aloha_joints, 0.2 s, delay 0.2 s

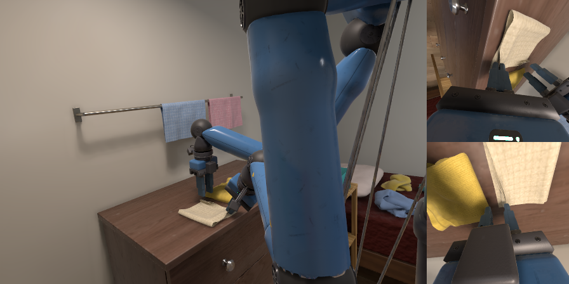R joints -28 23 92 -2 -112 -153, 520 8 236, 7 0 -100, 0 100 0, 28. L joints -46 -19 127 -24 -74 -39, 383 26 213, 64 -11 -76, 76 14 63, 2. Torso joints 770. Base. Camera -98 546 558, 70 -69 -18, -71 -70 -10
[-0.803, -0.338, 2.223, -0.412, -1.298, -0.677, 0.02, -0.483, 0.407, 1.609, -0.033, -1.957, -2.672, 0.30, 0.770, 0.000, 0.000, 0.000]

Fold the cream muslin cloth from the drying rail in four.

[-0.802, -0.338, 2.222, -0.412, -1.298, -0.679, 0.00, -0.502, 0.383, 1.691, -0.072, -1.954, -2.672, 0.30, 0.770, 0.000, 0.000, 0.000]
